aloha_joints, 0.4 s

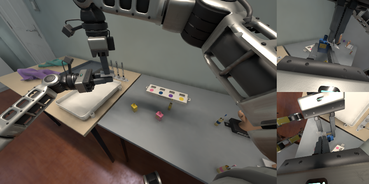R joints 113 7 -92 68 111 -99 154, 472 6 234, 0 0 -100, 100 -3 0, 2. L joints 52 32 -47 86 135 -56 109, 491 1 193, -3 -100 0, -100 3 0, 30. Torso joints 305. Base. Head -16 41. Camera 121 -23 407, 73 -21 -65, -27 -96 0
[0.910, 0.551, -0.820, 1.499, 2.351, -0.980, 1.898, 0.27, 1.967, 0.116, -1.611, 1.188, 1.935, -1.725, 2.696, 0.02, 0.305, 0.000, 0.000, 0.000, -0.278, 0.709]

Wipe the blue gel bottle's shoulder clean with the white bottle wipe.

[0.909, 0.552, -0.818, 1.501, 2.354, -0.979, 1.898, 0.18, 1.964, 0.157, -1.608, 1.230, 1.930, -1.725, 2.698, 0.00, 0.305, 0.000, 0.000, 0.000, -0.277, 0.709]
